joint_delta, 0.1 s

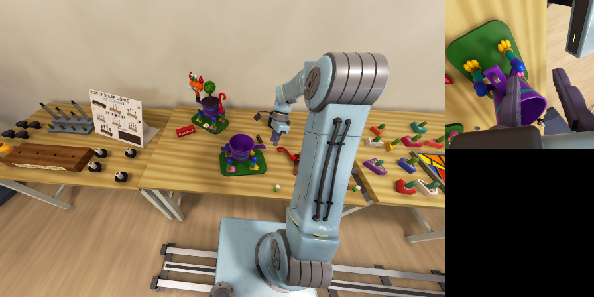R joints -2 30 -4 100 -20 90 56, 486 11 203, -43 10 -90, -90 -5 43, 35. Torso joints 511. Base. Camera 16 192 693, 63 6 -78, 10 -100 0

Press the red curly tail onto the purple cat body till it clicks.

R522536519450439575392500 B500500500
